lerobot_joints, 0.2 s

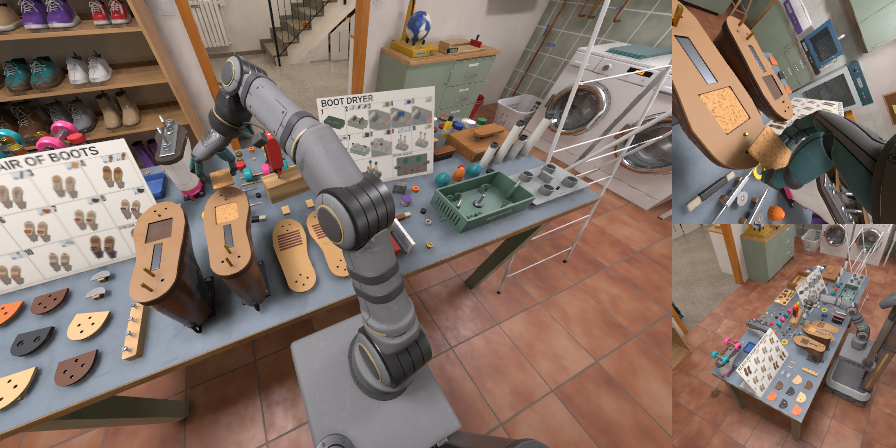R joints -9 25 9 56 32 81 -83, 505 223 225, 21 4 -98, -9 100 2, 42, tips 12 12 104, 18 66 105, 3 66 105. Torso joints 384. Base. Head -22 50. Camera 11 130 552, 60 -24 -77, -37 -93 0
{"j1.pos": -8.7, "j2.pos": 25.1, "j3.pos": 9.2, "j4.pos": 56.2, "j5.pos": 31.6, "j6.pos": 80.7, "j7.pos": -83.0, "grip.pos": 52, "thumb_x.pos": 12.4, "thumb_y.pos": 11.8, "thumb_z.pos": 104.4, "index_x.pos": 18.0, "index_y.pos": 65.6, "index_z.pos": 105.2, "middle_x.pos": 3.1, "middle_y.pos": 66.2, "middle_z.pos": 105.3, "t1.pos": 383.8, "forward.pos": 0.0, "left.pos": 0.0, "turn_left.pos": 0.0, "pan.pos": -21.9, "tilt.pos": 50.0}

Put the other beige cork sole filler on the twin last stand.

{"j1.pos": -16.0, "j2.pos": 18.2, "j3.pos": 10.7, "j4.pos": 66.0, "j5.pos": 28.1, "j6.pos": 69.4, "j7.pos": -76.8, "grip.pos": 33, "thumb_x.pos": 12.8, "thumb_y.pos": 23.5, "thumb_z.pos": 102.7, "index_x.pos": 17.8, "index_y.pos": 58.1, "index_z.pos": 104.4, "middle_x.pos": 3.2, "middle_y.pos": 61.7, "middle_z.pos": 104.6, "t1.pos": 383.7, "forward.pos": 0.1, "left.pos": -0.1, "turn_left.pos": 0.0, "pan.pos": -21.9, "tilt.pos": 49.9}
